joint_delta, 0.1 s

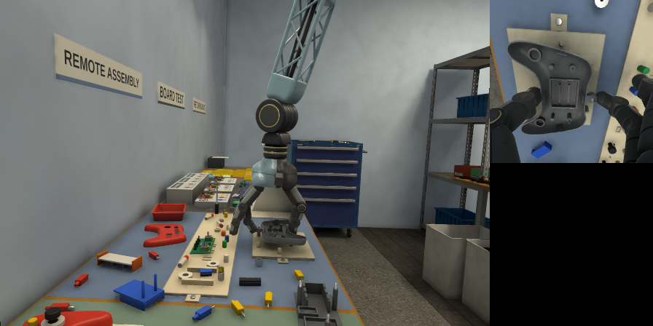R joints 40 49 -3 113 6 18 -31, 498 -404 853, 1 -2 -100, 96 -29 1, 77, tips 0 -54 176, 30 94 176, 0 46 178, -30 95 176. Torso joints 615. Camera 775 347 1103, -26 -96 -11, -97 26 3

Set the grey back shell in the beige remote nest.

R501507501498500494500485t500507500i500500500m500489498r500500500
